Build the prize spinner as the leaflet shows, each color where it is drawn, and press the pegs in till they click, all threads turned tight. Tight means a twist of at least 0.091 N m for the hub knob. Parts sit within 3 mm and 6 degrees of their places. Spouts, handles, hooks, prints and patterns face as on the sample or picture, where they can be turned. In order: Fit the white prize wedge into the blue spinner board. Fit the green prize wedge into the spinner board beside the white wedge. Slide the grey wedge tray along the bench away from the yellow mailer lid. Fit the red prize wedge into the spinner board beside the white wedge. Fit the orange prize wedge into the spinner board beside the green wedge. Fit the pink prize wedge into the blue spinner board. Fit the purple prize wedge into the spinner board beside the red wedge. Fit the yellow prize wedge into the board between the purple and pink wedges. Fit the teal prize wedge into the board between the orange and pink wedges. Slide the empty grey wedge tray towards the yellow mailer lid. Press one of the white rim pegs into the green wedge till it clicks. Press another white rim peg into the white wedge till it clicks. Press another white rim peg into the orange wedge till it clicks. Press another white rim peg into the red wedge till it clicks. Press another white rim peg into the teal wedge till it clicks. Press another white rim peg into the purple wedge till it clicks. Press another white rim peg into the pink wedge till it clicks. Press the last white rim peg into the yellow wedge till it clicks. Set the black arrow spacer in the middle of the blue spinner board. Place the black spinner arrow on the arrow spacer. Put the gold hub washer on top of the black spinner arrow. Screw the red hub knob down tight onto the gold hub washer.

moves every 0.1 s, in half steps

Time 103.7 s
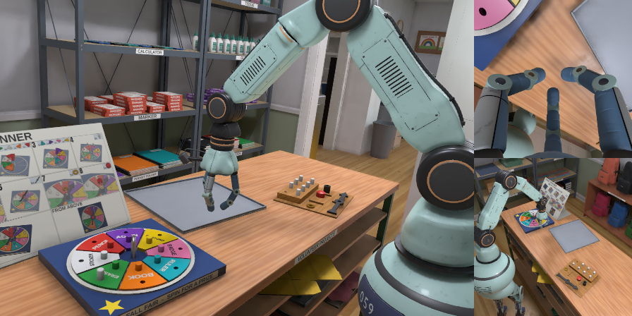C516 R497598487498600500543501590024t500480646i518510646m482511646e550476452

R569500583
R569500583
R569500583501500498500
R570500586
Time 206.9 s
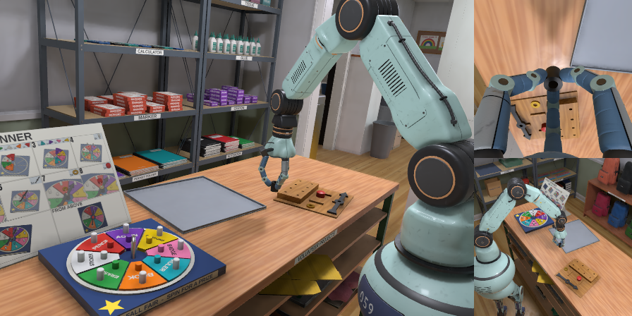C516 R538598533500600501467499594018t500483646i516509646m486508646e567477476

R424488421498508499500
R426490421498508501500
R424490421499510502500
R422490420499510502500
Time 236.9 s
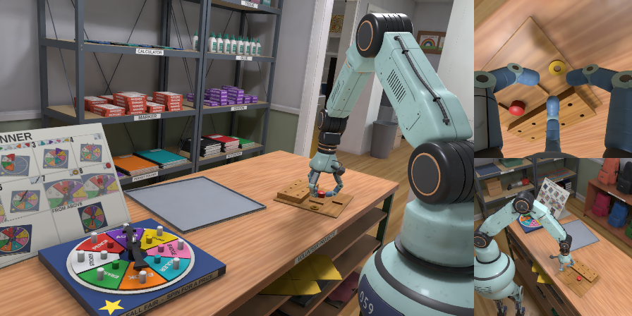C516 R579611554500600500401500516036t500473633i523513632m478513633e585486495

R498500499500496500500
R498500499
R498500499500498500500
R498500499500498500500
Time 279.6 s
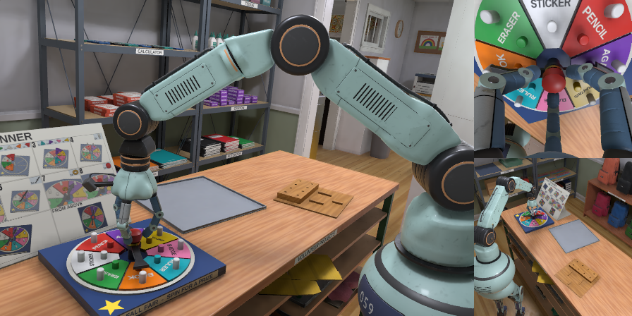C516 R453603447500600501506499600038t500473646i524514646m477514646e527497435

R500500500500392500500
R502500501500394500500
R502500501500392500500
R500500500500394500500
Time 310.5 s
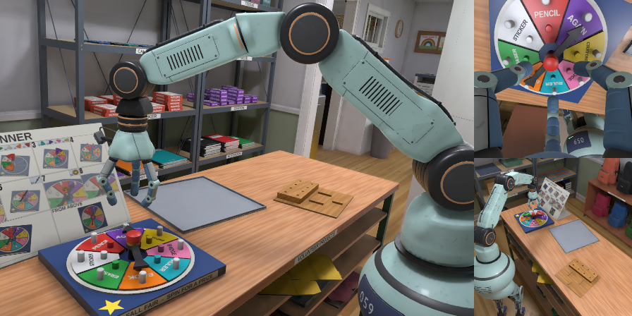C516 R450580450500600501583499556059t500462647i532519647m467519647e530492436

R480404517
R483428514
R491456510
R496478505
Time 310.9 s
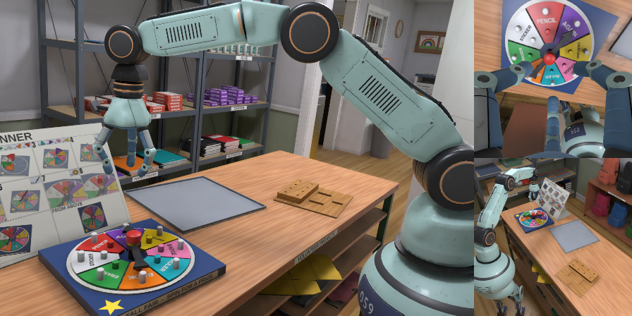C516 R447566453500600501583499556059t500462647i533519647m467519647e531491437

hold
hold
hold
hold
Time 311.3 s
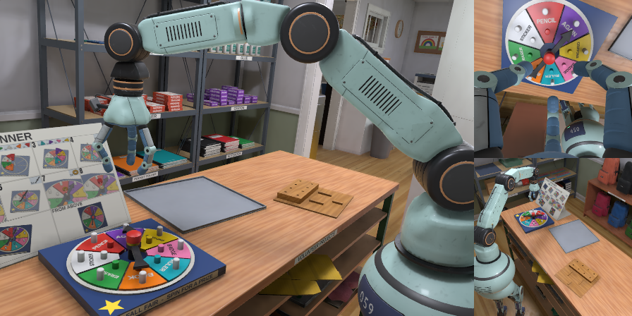C516 R447566453501600501583499556059t500462647i533519647m467519647e531491437

hold
hold
hold
hold
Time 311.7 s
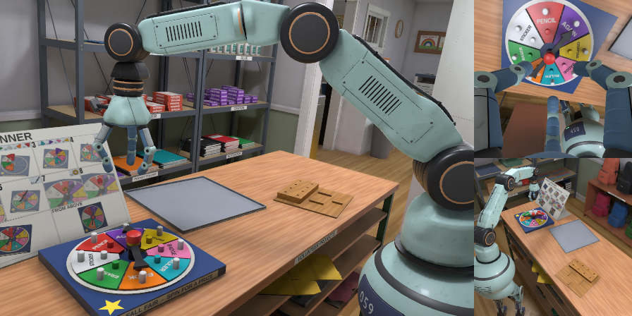C516 R447566453501600501583499556059t500462647i533519647m467519647e531491437

done
